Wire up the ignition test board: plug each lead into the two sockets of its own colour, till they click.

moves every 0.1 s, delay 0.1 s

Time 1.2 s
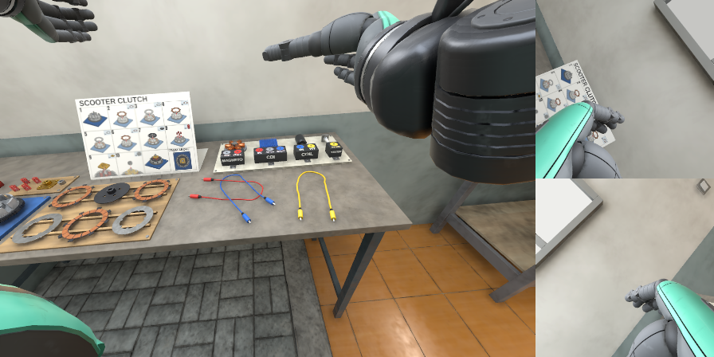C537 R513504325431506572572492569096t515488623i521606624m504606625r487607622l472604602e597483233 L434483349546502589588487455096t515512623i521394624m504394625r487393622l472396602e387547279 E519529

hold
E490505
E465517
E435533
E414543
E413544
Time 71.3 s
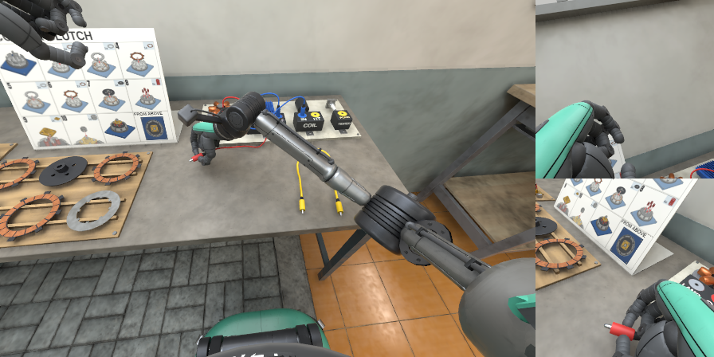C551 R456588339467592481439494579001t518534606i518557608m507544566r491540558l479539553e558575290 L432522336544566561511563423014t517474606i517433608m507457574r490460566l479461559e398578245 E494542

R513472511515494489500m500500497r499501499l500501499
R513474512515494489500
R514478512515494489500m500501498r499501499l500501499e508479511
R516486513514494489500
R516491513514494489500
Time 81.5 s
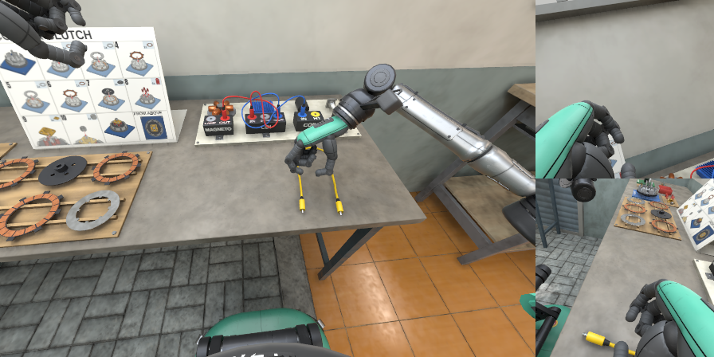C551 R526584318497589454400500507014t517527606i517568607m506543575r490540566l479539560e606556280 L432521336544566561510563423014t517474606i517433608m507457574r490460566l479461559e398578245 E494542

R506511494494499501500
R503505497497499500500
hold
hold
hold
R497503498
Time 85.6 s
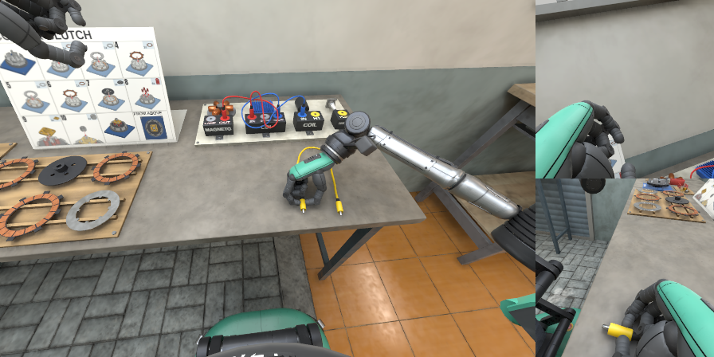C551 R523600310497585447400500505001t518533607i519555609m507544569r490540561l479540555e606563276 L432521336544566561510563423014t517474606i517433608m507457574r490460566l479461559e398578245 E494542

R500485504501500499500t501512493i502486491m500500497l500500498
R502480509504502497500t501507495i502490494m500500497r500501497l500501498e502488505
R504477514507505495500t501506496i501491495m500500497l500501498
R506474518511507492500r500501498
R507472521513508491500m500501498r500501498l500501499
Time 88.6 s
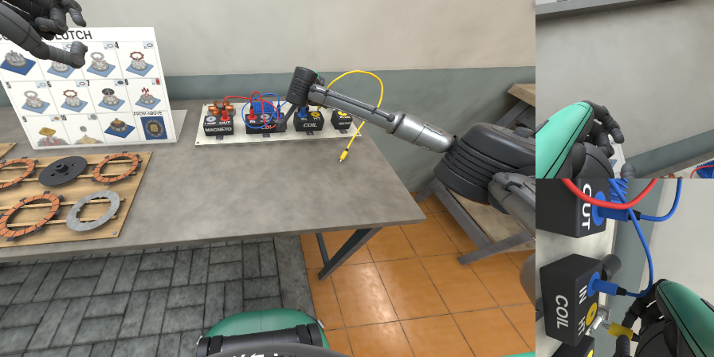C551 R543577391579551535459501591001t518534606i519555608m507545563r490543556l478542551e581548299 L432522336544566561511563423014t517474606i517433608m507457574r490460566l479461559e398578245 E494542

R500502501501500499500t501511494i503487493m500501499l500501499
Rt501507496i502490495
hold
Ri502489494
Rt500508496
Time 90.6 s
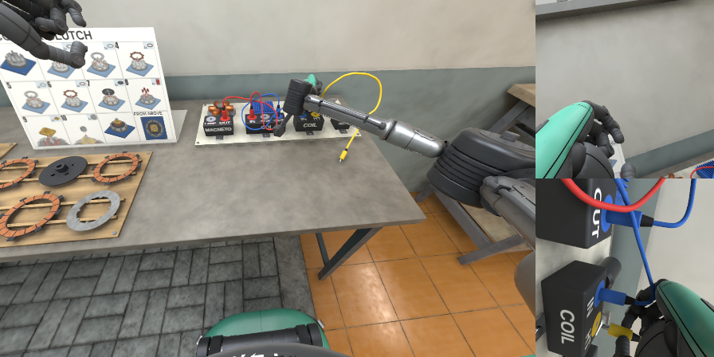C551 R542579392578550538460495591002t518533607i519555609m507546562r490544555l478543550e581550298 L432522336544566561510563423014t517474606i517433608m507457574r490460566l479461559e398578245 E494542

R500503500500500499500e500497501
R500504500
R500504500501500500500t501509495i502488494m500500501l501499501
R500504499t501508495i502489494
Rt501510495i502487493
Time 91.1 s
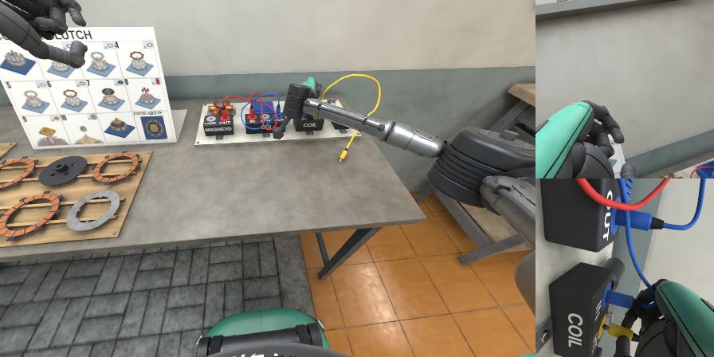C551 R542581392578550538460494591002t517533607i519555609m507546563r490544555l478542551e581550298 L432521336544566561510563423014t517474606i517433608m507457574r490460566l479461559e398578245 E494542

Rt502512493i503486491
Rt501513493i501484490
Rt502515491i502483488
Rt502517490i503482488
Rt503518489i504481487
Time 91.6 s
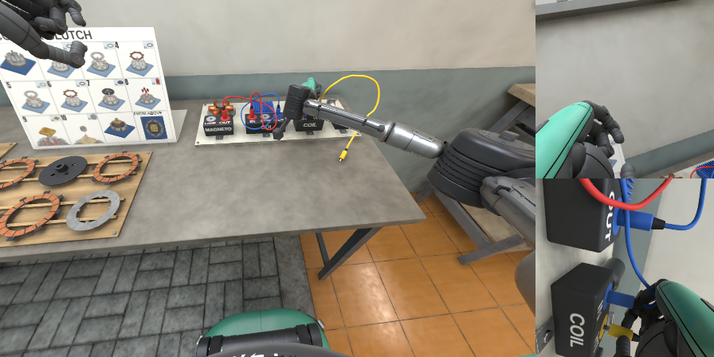C551 R542581392578550538460494591002t517533607i519555609m507546563r490544556l478542551e581550298 L432521336544566561510563423014t517474606i517433608m507457574r490460566l479461559e398578245 E494542

hold
R499503499502500500500
R499506498503500501500
R498508498503500501500
R498510498503500501500
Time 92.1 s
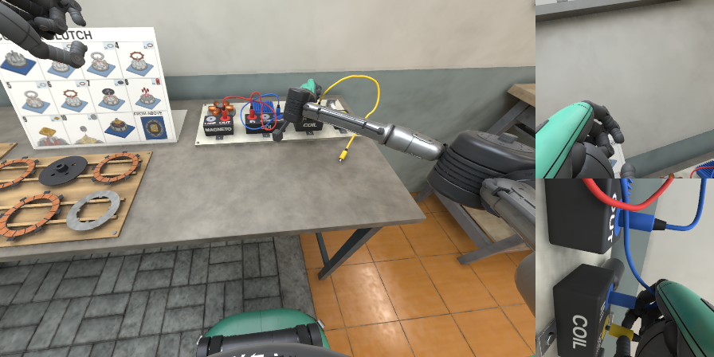C551 R542582392577549540460490591001t516534607i519555609m507546563r490544556l478542551e581551298 L432521336544566561510564423014t517474606i517433608m507457574r490460566l479461559e398578246 E494542

hold
hold
hold
hold
R500506499
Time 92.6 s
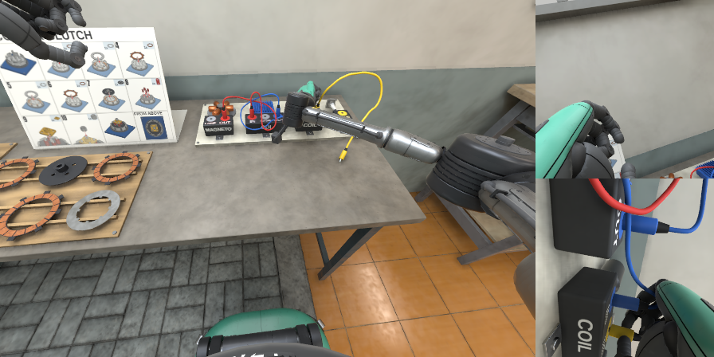C551 R542582391577549541460487591001t516534607i519555609m507546563r490544556l478542551e581552298 L432521336544566561511564423014t517474606i517433608m507457574r490460566l479461559e398578246 E494542

hold
hold
hold
R500507500497499499500
R499509501494499498500t505523485i506476482
R499511501495500498500t505524483i506475480
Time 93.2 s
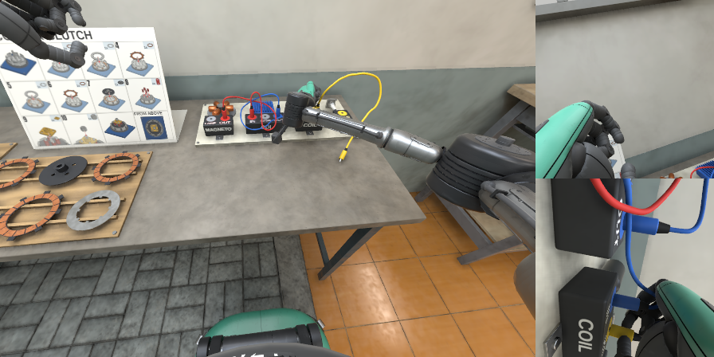C551 R542583392577550540460489591001t516534607i518555609m507546563r490544556l478542551e581552298 L432521336544566561511564423014t517474606i517433608m507457574r490460566l479461559e398578246 E494542

R499512500
Rt505525483
R500512500
hold
hold
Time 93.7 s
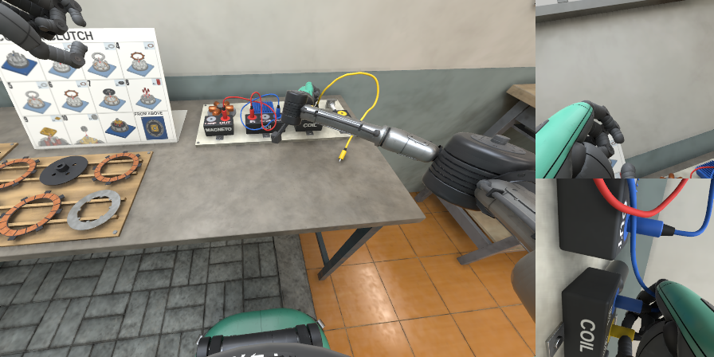C551 R541583392578550539460492591001t515534607i518556609m507546563r490544556l478542551e580552299 L432521336544566561511564424014t517474606i517433608m507457574r490460566l479461559e398578246 E494542

hold
R501508500
R500504500
R500500501498500499500
R501497501498500499500
hold
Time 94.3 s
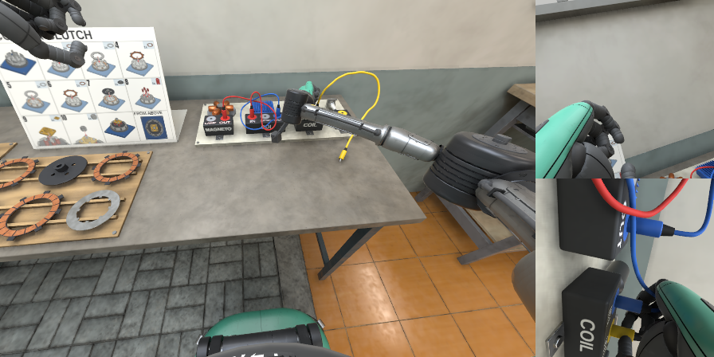C551 R541583391578550538460494591001t516534607i519555609m507546563r490544556l478542551e580551298 L432521336544566561510563423014t517474606i517433608m507457574r490460566l479461559e398578246 E494542

Rt505523484i506475481
R500498500t504520487i505478484m500500499l500500499
Rt504522485i505477482
Rt504524483i506475480
Rt504525482i506474479
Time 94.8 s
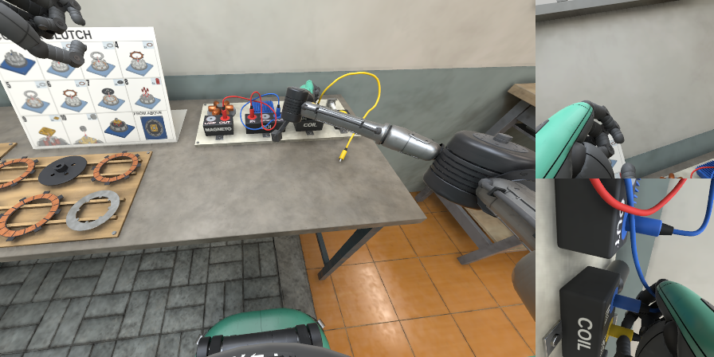C551 R542583391578550537460494591001t517534607i519555609m507546562r490544555l478542550e580551298 L432521336544566561510563423014t517474606i517433608m507457574r490460566l479461559e398578245 E494542

Rm500500501l500500501
hold
R500499500t504522485i505478482m500499502r500499501
R500500500t502511494i502491492m500499505r500498503l501499503
Rt501498499i499507497m500497508r501496506l501498507
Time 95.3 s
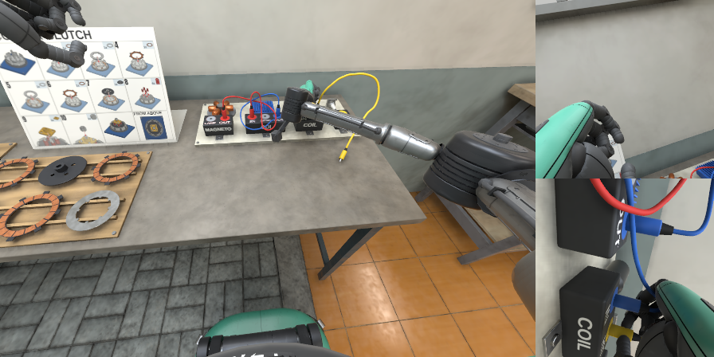C551 R542583391578550538460494591001t517534607i519555609m507545563r490543556l477542551e580551298 L432521336544566561510563423014t517474606i517433608m507457574r490460566l479461559e398578245 E494542

Rt501492499i499512498m500499507r500498509l501498505
Rt501491500i499513499r500499507
Rt500493500m500500502l501500502
R499500499t500498500i500503501m500500503r500500502
R498497498i500499501
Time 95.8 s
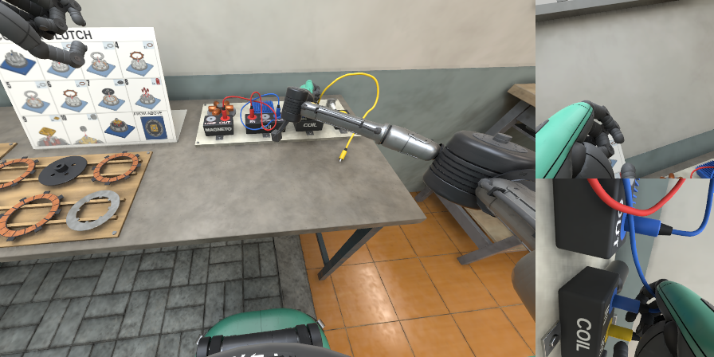C551 R542582392578550538460494591015t518526607i518568607m507543571r490540565l478539557e580551298 L432521336544566561511563423014t517474606i517433608m507457574r490460566l479461559e398578245 E494542

R496492498t500501500l500500502
R494487497
R492480496
R491475495
R492472490498499501500
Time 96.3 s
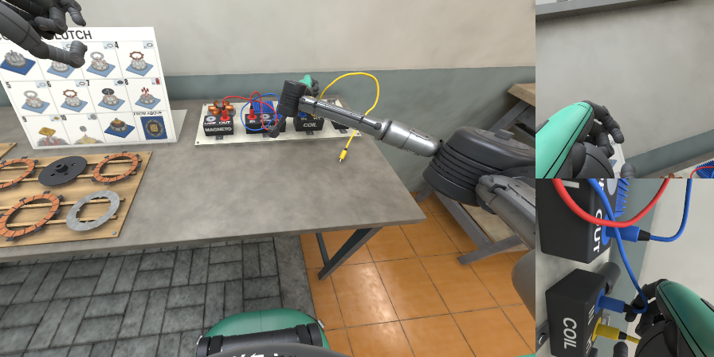C551 R539577390578550538460494591014t517526607i518567608m507543574r490540566l478539560e579549299 L432521336544566561510563423014t517474606i517433608m507457574r490460566l479461559e398578245 E494542

R494472482496498503500e509487500
R496475473495497506500e517488496
R498479463493496509500
R502485462490496510500
R505491467489495511500
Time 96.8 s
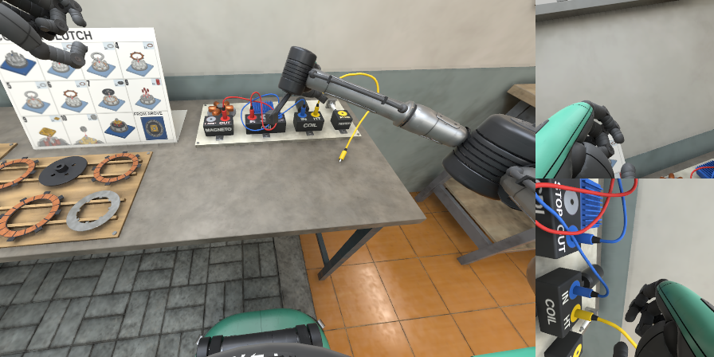C551 R536564379572559537456497590014t517526607i518567608m507543574r490540566l478539560e586544298 L432522336544566561510563423014t517474606i517433608m507457574r490460566l479461559e398578245 E494542

R509497477489495512500
R513502486488494513500
R515505492487494514500
R516506494488494514500
R516507495488494513500
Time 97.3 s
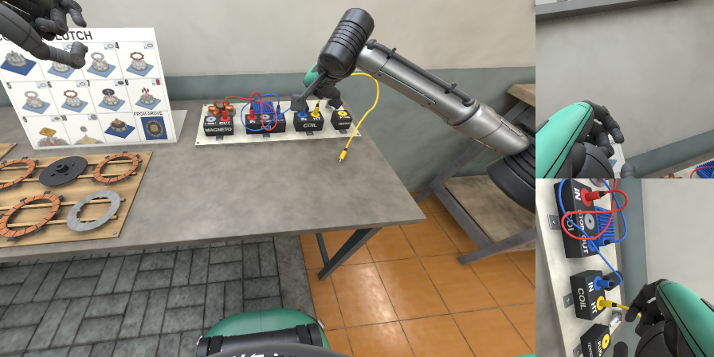C551 R541564367550582527445506583014t517526607i518567608m507543574r490540566l478539560e601545289 L432522336544566561510563423014t517474606i517433608m507457574r490460566l479461559e398578245 E494542

R516507495488494513500
R516507495488494514500
R516507495488494514500
R516507495488494513500
R516507495488494513500
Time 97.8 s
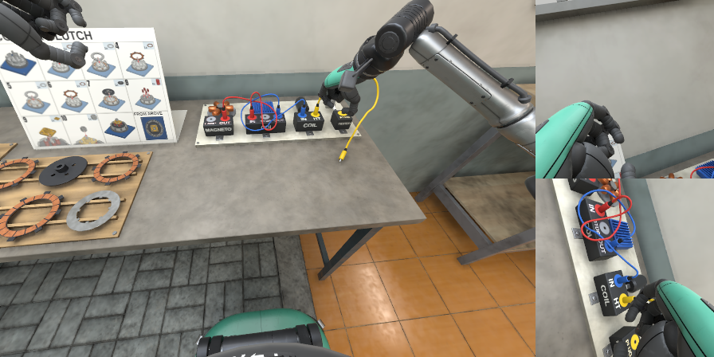C551 R549568363526596511434509574014t517526607i518567608m507543574r490540566l478539560e608546282 L432522336544566561510563423014t517474606i517433608m507457574r490460566l479461559e398578245 E494542

R516507495488494513500
R516508495488494513500
R516508495488494513500e504500495
R516508495488494513500
R515511495488494514500
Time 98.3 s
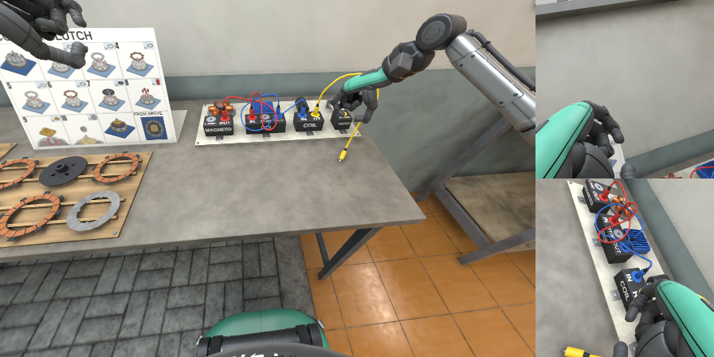C551 R557573360502600491424508564014t517526607i518567608m507543574r490540566l478539560e611547279 L432522336544566561510563423014t517474606i517433608m507457574r490460566l479461559e398578245 E494542

R514516496488493514500
R514521496489493513500
R514526496489494512500
R510524497491496509500
R507516498494497506500
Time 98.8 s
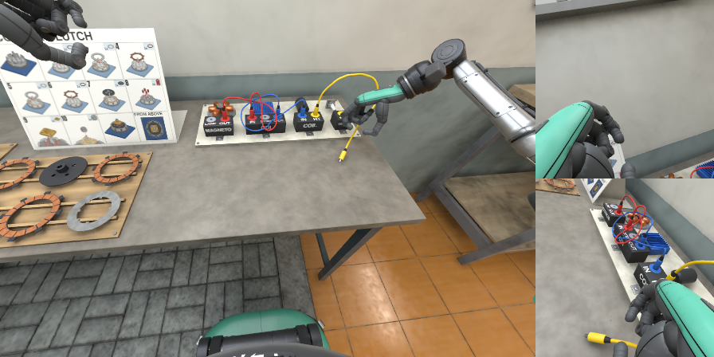C551 R563582357483594470416502554014t517526607i518567608m507543574r490540566l478539560e608551280 L432522336544566561510563423014t517474606i517433608m507457574r490460566l479461559e398578245 E494542

R503508498497498503500
R501503499
hold
hold
R497504499500500500500
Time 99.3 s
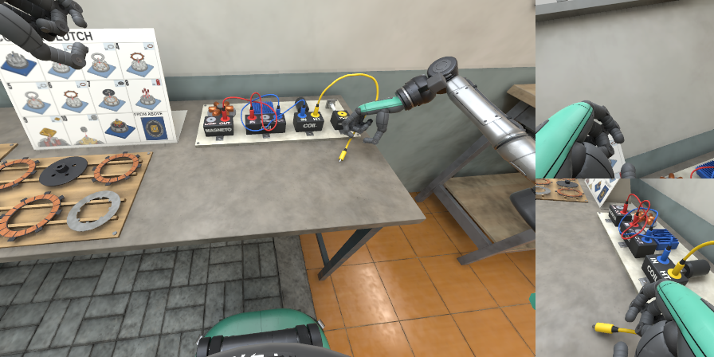C551 R565587357478591464415500552014t517526607i518567608m507543574r490540566l478539560e606553282 L432522336544566561510563423014t517474606i517433608m507457574r490460566l479461559e398578245 E494542

R493509498499500500500
R487515496499499501500
R483519494499498501500
R485520494
R489519495
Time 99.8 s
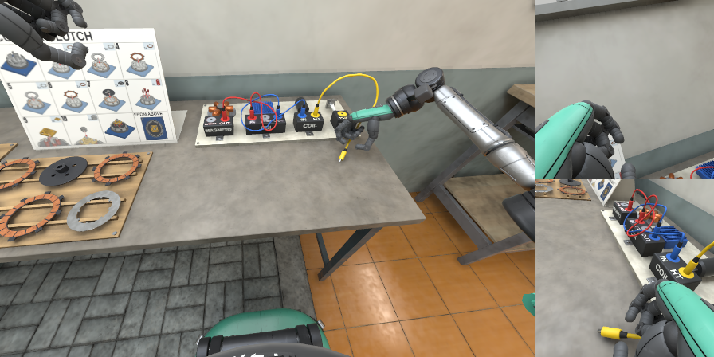C551 R560593355478590463414500551014t517526607i518567608m507543574r490540566l478539560e605556281 L432522336544566561510563423014t517474606i517433608m507457574r490460566l479461559e398578245 E494542

R493515496
R497512497
R499509499
R500508500
R500506500
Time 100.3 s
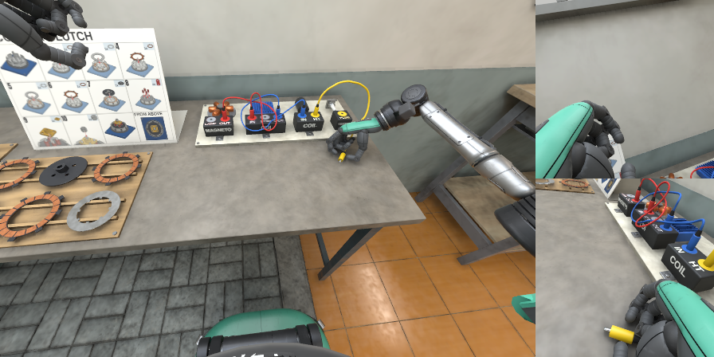C551 R556601353478590462414500550014t517526607i518567608m507543574r490540566l478539560e605559280 L432522336544566561510563423014t517474606i517433608m507457574r490460566l479461559e398578245 E494542

R500504499
hold
hold
Rt499501501
Ri499501500
